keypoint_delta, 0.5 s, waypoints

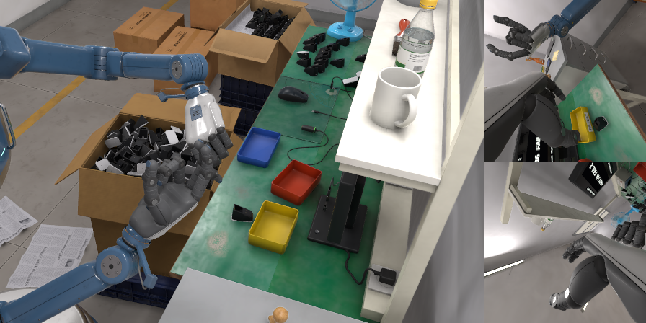R -103 644 775, 8 -99 9, 75 12 65, 100, tips 21 6 177, 34 127 178, 9 127 178, -14 57 94, -30 56 85. L -25 887 1052, 50 86 -10, 9 6 99, 60, tips 21 -11 176, 22 -122 178, 9 -61 105, -14 -57 94, -31 -55 84. Camera 1091, 3 64 77, 100 -4 0

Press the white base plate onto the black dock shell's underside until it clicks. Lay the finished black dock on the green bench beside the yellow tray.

done
